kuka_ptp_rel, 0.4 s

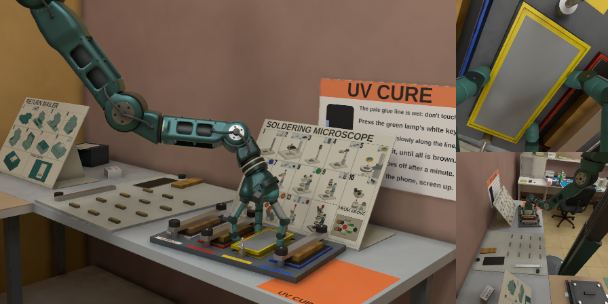R joints 27 29 56 -26 -54 -137, 520 -267 31, 0 0 -100, -49 87 0, 91, tips 0 -61 152, 44 25 152, -43 25 152. Torso joints 762. Base. Camera -106 -1392 467, 43 89 -18, 90 -43 2

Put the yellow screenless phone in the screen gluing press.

PTP_REL {A1 0.02, A2 -0.05, A3 0.14, A4 0.04, A5 -0.07, A6 -0.06}
GRIP(96.5)
SET_thumb({thumb_x 0.0, thumb_y -9.6, thumb_z -0.2})
SET_index({index_x 5.4, index_y 5.2, index_z 0.0})
SET_middle({middle_x -5.3, middle_y 5.2, middle_z 0.0})
